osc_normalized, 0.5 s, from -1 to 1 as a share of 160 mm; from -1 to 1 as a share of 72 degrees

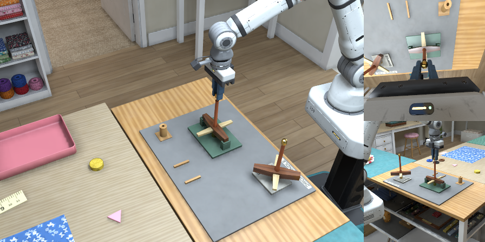R 591 -50 1120, 0 0 -100, 15 -99 0, 16. Base. Camera 1058 889 1953, -25 -69 -68, -94 34 0

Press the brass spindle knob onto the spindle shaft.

[0.001, 0.001, -0.056, 0.000, 0.000, 0.000, 1.00, 0.000, 0.000, 0.000]
